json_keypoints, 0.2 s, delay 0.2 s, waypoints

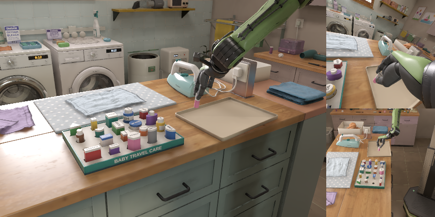R 232 -524 136, 23 -15 -96, -12 -99 12, 9, tips 15 35 124, 24 59 125, 6 59 125, -10 41 57. Base. Camera 427 379 467, -7 -92 -39, -100 7 2
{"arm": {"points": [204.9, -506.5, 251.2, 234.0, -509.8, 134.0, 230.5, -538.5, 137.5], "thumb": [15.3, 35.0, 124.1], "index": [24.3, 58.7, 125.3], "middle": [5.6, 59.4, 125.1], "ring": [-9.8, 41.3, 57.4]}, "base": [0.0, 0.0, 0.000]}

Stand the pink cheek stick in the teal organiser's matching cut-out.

{"arm": {"points": [312.4, -500.1, 253.4, 332.7, -501.6, 134.7, 334.1, -521.4, 136.8], "thumb": [16.3, 44.6, 121.1], "index": [22.3, 51.7, 123.3], "middle": [6.2, 55.6, 124.1], "ring": [-10.8, 42.9, 56.1]}}
